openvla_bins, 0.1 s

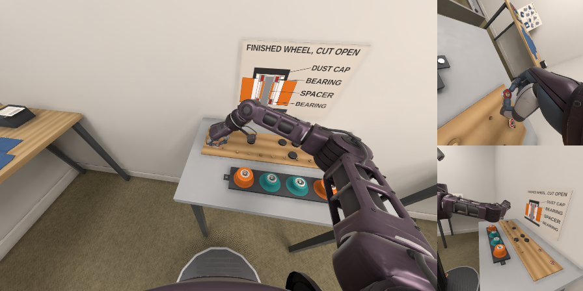R -8 -4 592, -10 49 86, -97 13 -19, 8, tips 15 24 91, 15 53 92, 5 37 55, -8 33 50, -18 33 46. Base. Camera 1361, 0 -66 -75

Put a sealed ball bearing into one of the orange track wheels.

139 137 118 123 131 127 0 128 128 128 128 128 128 128 128 127 128 128 128 128 128 128 128 128 128
